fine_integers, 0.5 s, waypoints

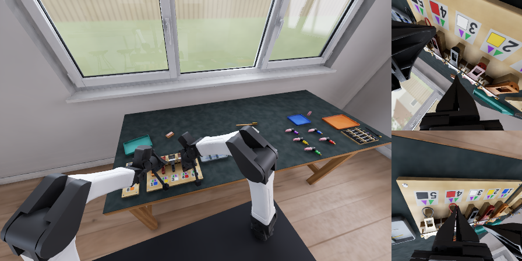R 410 -79 42, 34 30 -89, -1 95 32, 1. L 470 6 73, 67 -43 -61, -9 77 -63, 0. Camera 32 -25 710, 69 -22 -69, -30 -95 0
41045,-7903,4178,598,27643,4502,138,46953,561,7306,-4188,23175,-7886,0

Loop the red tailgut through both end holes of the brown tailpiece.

41201,-7816,4027,880,26252,4306,104,46957,557,7292,-4183,23182,-7885,0
